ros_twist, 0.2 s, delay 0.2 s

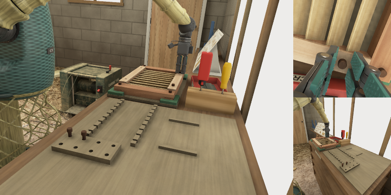R 834 169 76, 0 0 -100, 21 98 0, 24. Base. Camera 693 -975 344, -3 93 -36, 100 6 7

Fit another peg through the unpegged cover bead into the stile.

twist: {linear: {x: -0.006, y: -0.019, z: 0.074}, angular: {x: 0.00, y: 0.00, z: 0.00}}
gripper: {position: 0.030}
cmd_vel: {linear: {x: 0.000, y: 0.000}, angular: {z: 0.00}}
